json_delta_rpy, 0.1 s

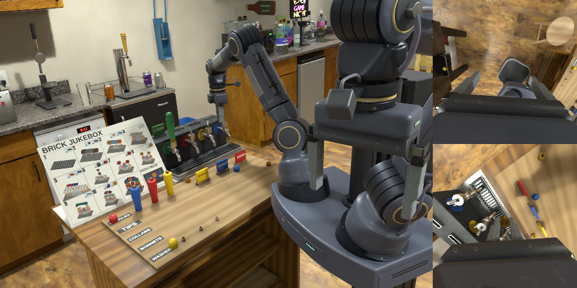R 129 -662 208, 0 0 -100, 9 100 0, 20. L 331 370 429, 0 0 -100, 42 -91 0, 110. Base. Camera 630 677 674, -31 -87 -38, -93 36 -8

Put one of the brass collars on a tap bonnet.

{"right": {"position": {"x": 7.9, "y": -19.4, "z": 1.2}, "rotation": {"roll": 0.1, "pitch": 0.2, "yaw": 4.3}, "grip": 0.11}, "left": {"position": {"x": 0.1, "y": -0.4, "z": 0.1}}}
